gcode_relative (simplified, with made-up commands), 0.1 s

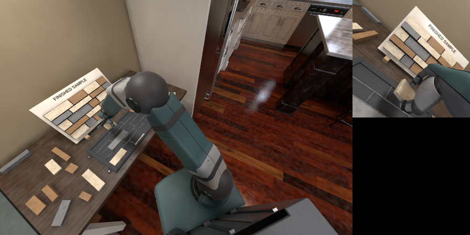R 554 373 928, 1 0 -100, 81 59 0, 23, tips 15 21 124, 15 72 125, 6 45 62. Base. Camera 9 149 1573, 57 -20 -80, -33 -94 0

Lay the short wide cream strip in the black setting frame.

G91 G1 X0.0 Y0.0 Z0.0 A0.0 B0.0 C0.0 S7.1
M100 (base) -20.5 -0.2 1.5
